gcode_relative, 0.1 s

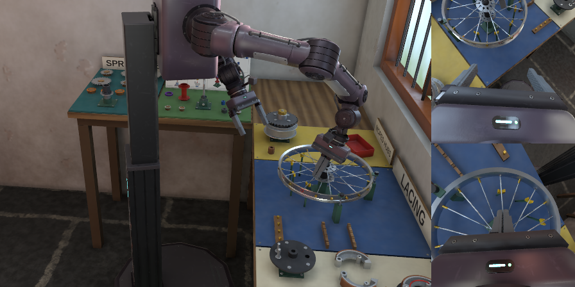R 439 -274 109, -37 -5 -93, -64 74 22, 1. L 283 -48 176, 34 -56 -76, -86 -52 0, 110. Base. Camera -196 -1453 952, 21 84 -50, 98 -22 4

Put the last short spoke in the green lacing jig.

T1 G91 G1 X-1.1 Y-0.9 Z-0.4 A0.0 B0.0 C0.0 S0.3
